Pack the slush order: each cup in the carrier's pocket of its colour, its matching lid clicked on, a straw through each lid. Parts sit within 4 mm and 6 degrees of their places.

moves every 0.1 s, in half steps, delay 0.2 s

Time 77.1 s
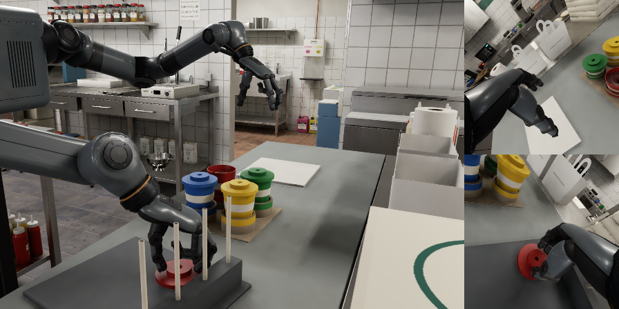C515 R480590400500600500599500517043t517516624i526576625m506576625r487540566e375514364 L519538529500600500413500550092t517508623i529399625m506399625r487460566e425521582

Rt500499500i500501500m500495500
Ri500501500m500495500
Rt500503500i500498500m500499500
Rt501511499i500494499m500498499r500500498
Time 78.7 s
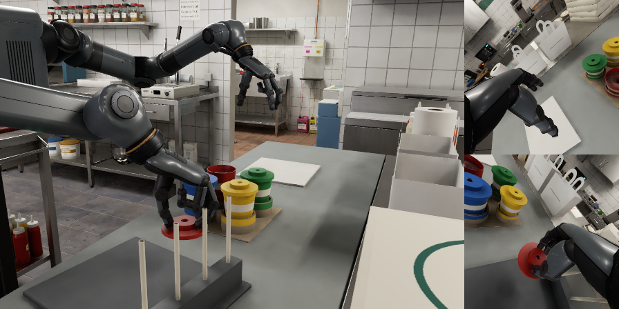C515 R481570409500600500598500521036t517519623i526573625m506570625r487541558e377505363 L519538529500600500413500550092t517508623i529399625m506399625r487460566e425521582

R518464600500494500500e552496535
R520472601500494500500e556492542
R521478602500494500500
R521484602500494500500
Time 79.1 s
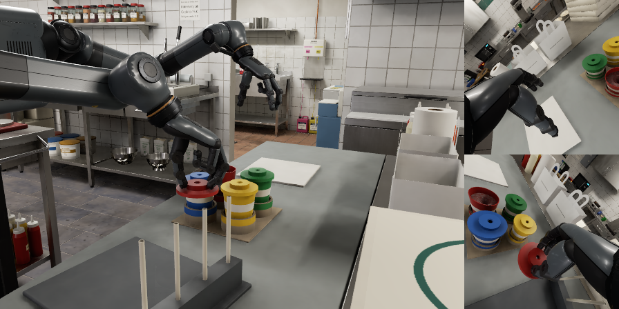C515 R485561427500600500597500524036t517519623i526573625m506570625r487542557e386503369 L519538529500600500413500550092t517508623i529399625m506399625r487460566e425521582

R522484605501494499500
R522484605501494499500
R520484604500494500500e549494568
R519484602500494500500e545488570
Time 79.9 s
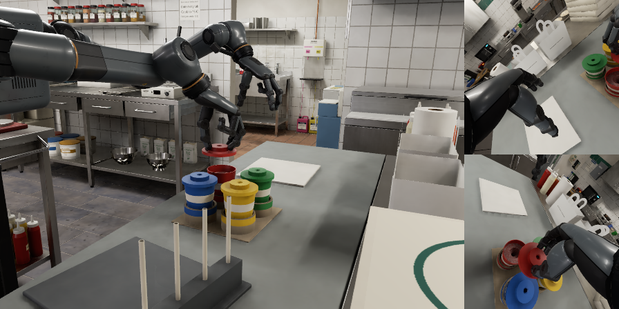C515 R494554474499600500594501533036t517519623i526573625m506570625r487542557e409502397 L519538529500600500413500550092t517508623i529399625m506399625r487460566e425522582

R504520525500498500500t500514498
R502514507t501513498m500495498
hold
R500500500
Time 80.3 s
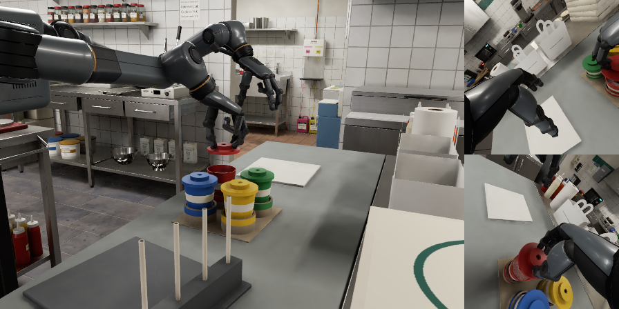C515 R496556484500600499594500534035t516519624i526572625m506569625r486543556e412504407 L519538529500600500413500550092t517508623i529399625m506399625r487460566e425522582

hold
R500502500
R497510497
R493520496
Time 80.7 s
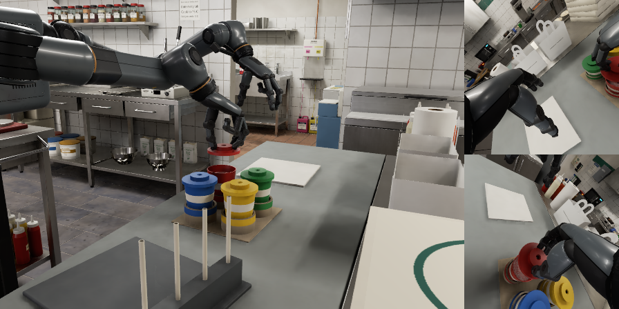C515 R496557484500600500594500534036t516519624i526572624m506569624r486543556e412504407 L519538529500600500414500550092t517508623i529399625m506399625r487460566e425522582

R491532495
R493538496
R497534497e497512500
R500526500e500508506
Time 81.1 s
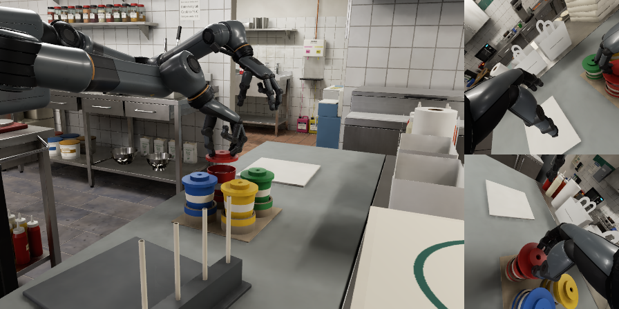C515 R495562483500600500594500534036t516519624i526572624m506569624r486543556e412506407 L519538529500600500414500550092t517508623i529399625m506399625r487460566e425522582

R500522500e499510504
R499522501e497512503
R499522501e499512504
R499522499e500508503
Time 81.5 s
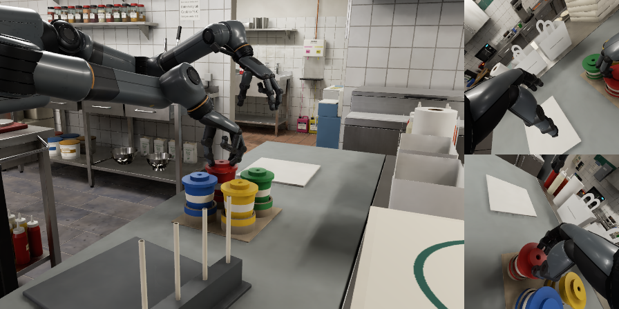C515 R495568483500600500594500534036t516519624i526572624m506569624r486543556e411509407 L519538529500600500413500550092t517508623i529399625m506399625r487460566e425521582

R499530499t502515497m500494498
R499536499t502517497i499492499m500493498
R500538500t502519497i499491499m500492498
hold
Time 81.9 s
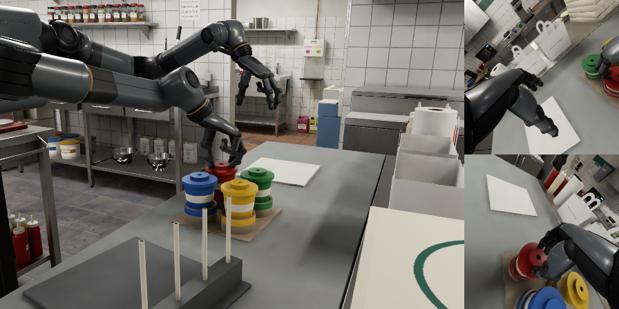C515 R495569483501600500594499535036t516519623i526572624m506570624r486543556e411510408 L518537529500600500414500550092t517508623i529399625m506399625r487460566e425522582

R500538497
hold
R499534499t502514498i499493499m500494498
R499518499t501505500i500498500m500498500
R500502497t500499500i500501500m500501500
R500496497t500498500i500501500m500501500
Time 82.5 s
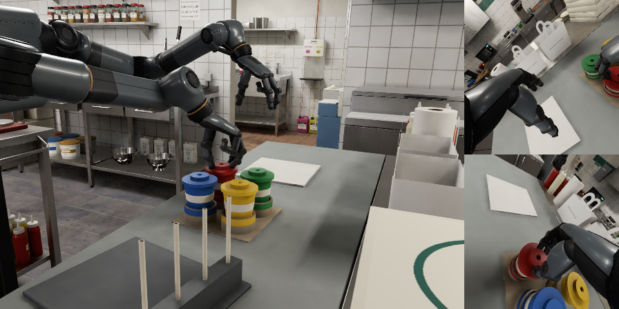C515 R495569484500600500594499535035t515519623i526572625m506569624r486543556e411510408 L518538529500600500414500550092t517508623i529399625m506399625r487460566e425522582

R499492499t500498500i500502500m500502500
R497482495t500498500i500503500m500503500
R498472485t500495500i501506500m500507500r500499502
R502472459500508500500t501496500i501507500m500509500r500499505
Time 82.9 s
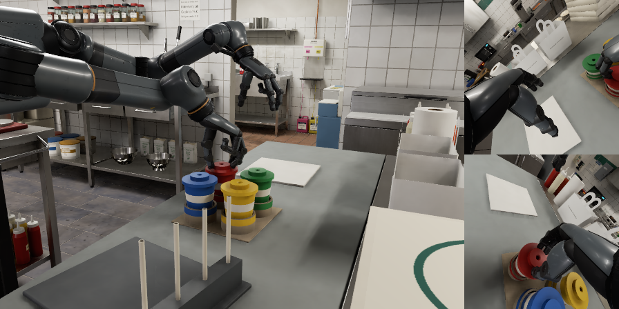C515 R495569483500600500594500534040t515516624i526573625m506571625r486543556e411510407 L519538529500600500413500550092t517508623i529399625m506399625r487460566e425522582

R505476432500516500500r500499505
R505480410500520500500r500499505e480484444
R503480398500522500500r500499505
R502478389500522500500r500499504
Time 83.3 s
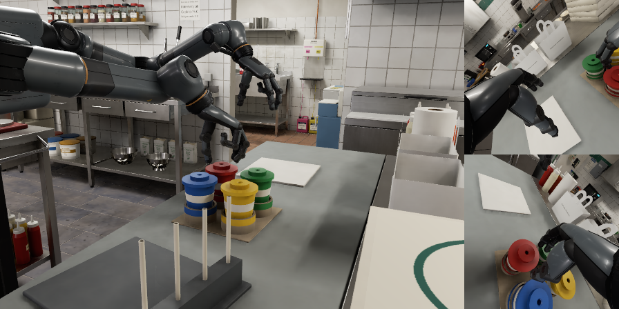C515 R495563475500600500596500529051t516512624i527580625m506580625r487542560e410507401 L519538529500600500413500550092t517508623i529399625m506399625r487460566e425522582

R504478391500522500500r500499503
R504478394499524501500e469486451
R504480394499524501500e471482455
R504478394500524500500e471480458
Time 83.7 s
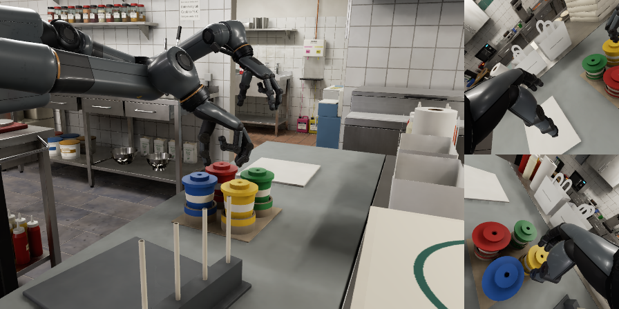C515 R496558452501600500599499513053t516512624i527581625m506581625r487540566e403505388 L519538529500600500414500550092t517508623i529399625m506399625r487460566e425521582

R504478391500524500500
R504478391500524500500t501501500
R504480391500524500500
R504478391500524500500
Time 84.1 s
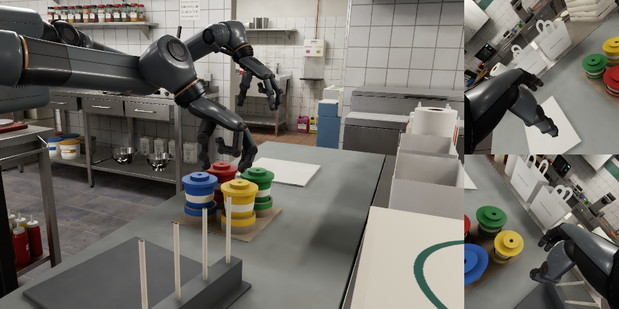C515 R497554429500600500600500495053t516512624i527581625m506581625r487540566e396501378 L519538529500600500414500550092t517508623i529399625m506399625r487460566e425521582

R504480394499522501500
R504480405499520501500e482484484
R504482418500518500500e489484488
R502488440499514499500e487490491
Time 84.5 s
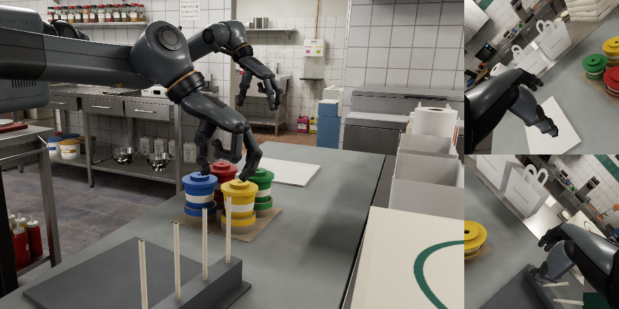C515 R498549405500600500597500477052t517513624i527581625m506581625r487540566e391499372 L519538529500600500414500550092t517508623i529399625m506399625r487460566e425521582

R501492463499508499500
R500496482500504500500
R500500494
hold
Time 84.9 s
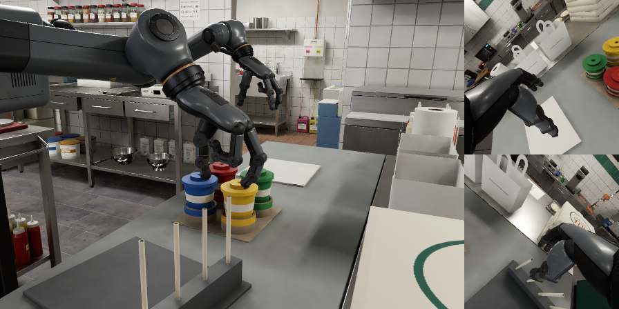C515 R499546392501600500594499467052t517513624i527581625m506581625r487540566e388497370 L519538529500600500413500550092t517508623i529399625m506399625r487460566e425521582

hold
R497514503t500506500i499494500m500494500
R495532503t500511500i499489500m500489500
R495548503t500512500i499488500m500488500
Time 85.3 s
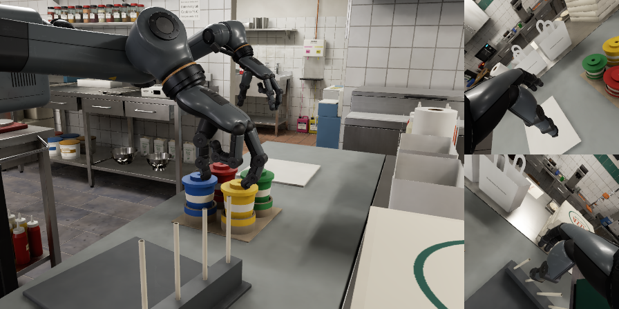C515 R499546391500600500594500467052t517513624i527581625m506581625r487540566e388497370 L519538529500600500413500550092t517508623i529399625m506399625r487460566e425521582

R499552501t500501500i500499500m500499500
R500544500t500504499i500498499m500498499r500500499
R500530500t500502500i500497500m500497500r500500501
R497516500
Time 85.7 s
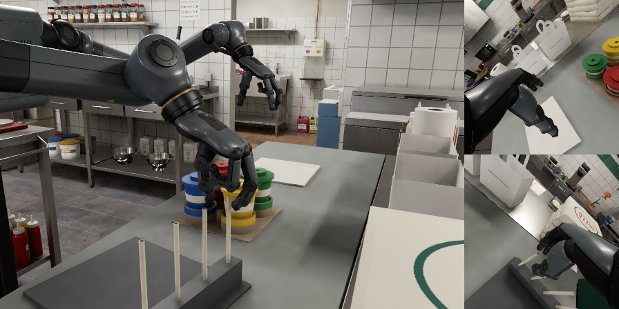C515 R498555391500600500594500467031t517523624i526570625m506570625r487540566e388501370 L519538529500600500413500550092t517508623i529399625m506399625r487460566e425521582

Rt500500501i500500501m500500501r500500501
Rt500504499i500498499m500498499r500500499
Rt500502500i500499500m500499500r500500499
Rt500503499i500497499m500497499
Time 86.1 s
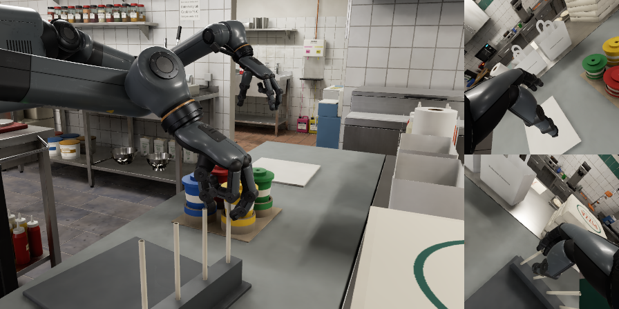C515 R498559391500600500594500467027t517525624i525568625m506568625r487540567e388503371 L519538529500600500413500550092t517508623i529399625m506399625r487460566e425521582

Rt500506499i500496500m500497499r500500498
Rt504503501i500498500m500496499r500500497
Rt504504500i500496499
R500500500t504505500i500496499
Rt504506499i500496499
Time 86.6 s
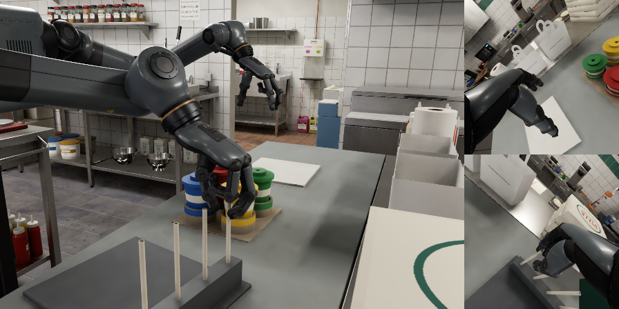C515 R498559391500600500594500467018t518530623i525565624m506564624r487540564e388503371 L519538529500600500413500550092t517508623i529399625m506399625r487460566e425521582

Rt503505500i500496499
Rt503506499i500496499
Rt502506499i500496499
Rt501507499i500496499
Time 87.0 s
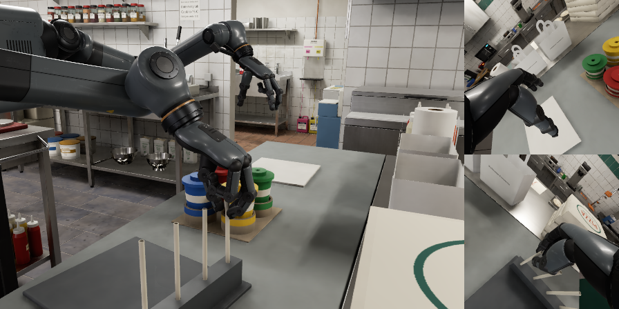C515 R498559391500600500594500467009t524536623i525559623m506563623r487540563e388503371 L519538529500600500413500550092t517508623i529399625m506399625r487460566e425521582

Rt501508498
Rt501508497
Ri500495498
hold
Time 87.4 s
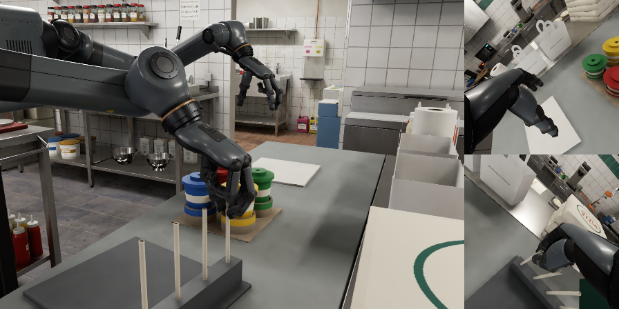C515 R498559391500600500594500467005t525540623i525559623m506563623r487540563e388503371 L519538529500600500413500550092t517508623i529399625m506399625r487460566e425521582

hold
R500486500t500506498
R500470500
R500452500
R499440501e503468497
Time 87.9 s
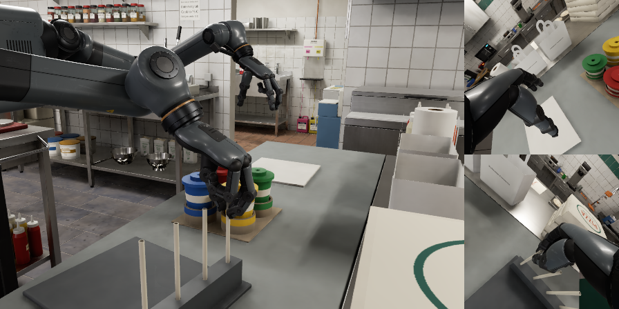C515 R498559391500600500594500467004t525540622i525559623m506563623r487540563e388503371 L519538529500600500413500550092t517508623i529399625m506399625r487460566e425521582

R499422510500496500500e500460497
R498410523500492500500e504458501 Le500502500
R499418550500490500500
R497434572499488501500
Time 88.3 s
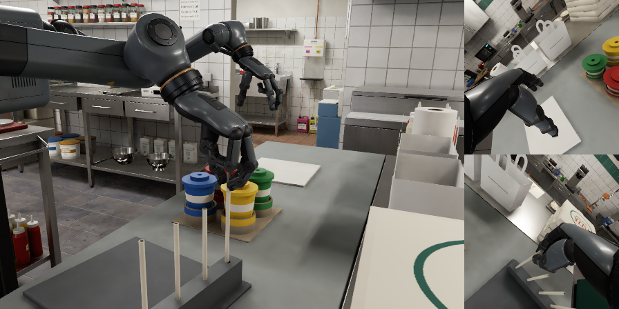C515 R498548392500600500594500467004t525540622i525559623m506563623r487540563e388497370 L519538529500600500414500550092t517508623i529399625m506399625r487460566e425522582

R497454591499486501500
R496470601500486500500
R495484602500486500500e526488525
R496492604500486500500
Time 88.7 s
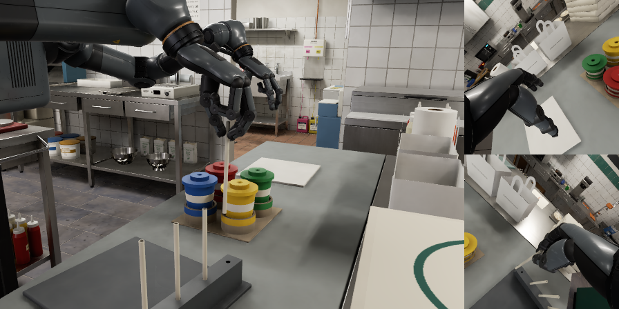C515 R498531406500600499597500476004t525540622i525559623m506563623r487540563e391491372 L519538529500600500413500550092t517508623i529399625m506399625r487460566e425522582

R496496604501486501500
R496496604501486501500
R496498604500486500500
R495498605501486499500e532498542
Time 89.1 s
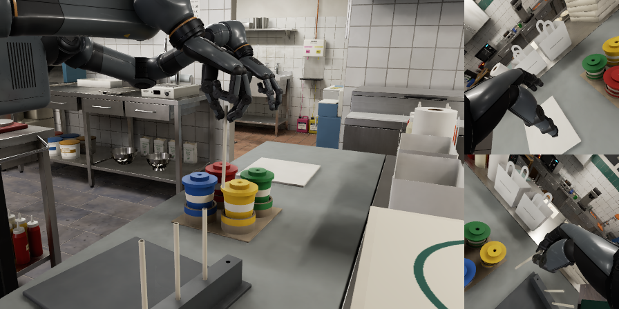C515 R496529429500600500599500487004t525540622i525559623m506563623r487540563e397489379 L519538529500600500413500550092t517508623i529399625m506399625r487460566e425522582

R495498605501486499500e534494549
R496496604500486500500e533494553
R495498605500486500500e532494558
R495496602500488500500
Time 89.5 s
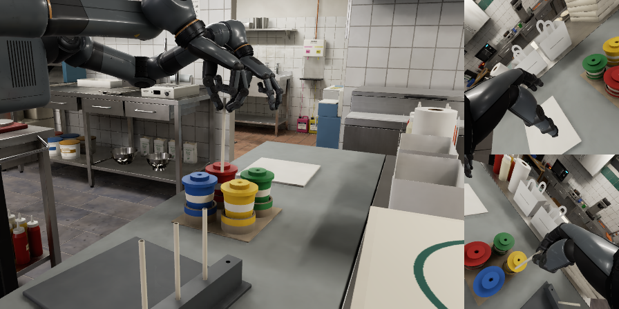C515 R495528451500600500600500497004t525540622i525559623m506563623r487540563e404489388 L519538529500600500413500550092t517508623i529399625m506399625r487460566e425521582

R495498592500488500500
R496498574501490499500
R496498553501492499500
R499498534
